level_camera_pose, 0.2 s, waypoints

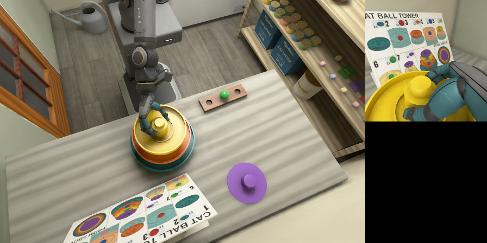R -60 637 260, 52 75 -42, -61 -2 -79, 50, tips 18 7 105, 21 70 105, 5 70 105. Base. Camera 1598, 3 92 40, 100 -3 0
R485659315552575458439498421050t500500500i500500500m500500500 B500500500

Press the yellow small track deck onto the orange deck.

R482656318552574458439498421069t496491500i498511500m499513500
